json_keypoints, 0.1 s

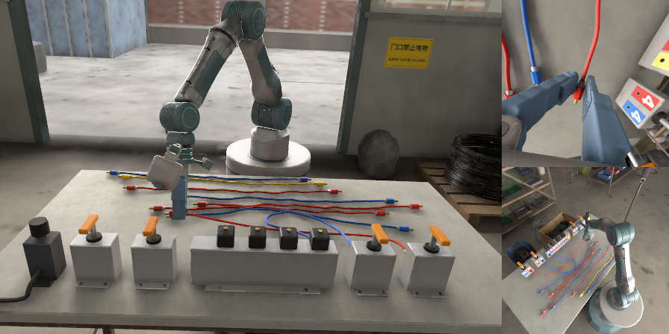R 583 -264 859, 28 1 -96, 96 4 28, 13. Base. Camera 1417 -108 1369, -91 2 -40, 1 100 4
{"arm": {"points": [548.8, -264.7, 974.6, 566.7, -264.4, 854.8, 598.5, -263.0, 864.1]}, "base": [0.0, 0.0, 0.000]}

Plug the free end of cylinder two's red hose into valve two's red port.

{"arm": {"points": [549.3, -248.4, 1007.4, 569.9, -244.7, 888.8, 589.0, -241.5, 893.9]}, "base": [0.1, 0.0, -0.001]}
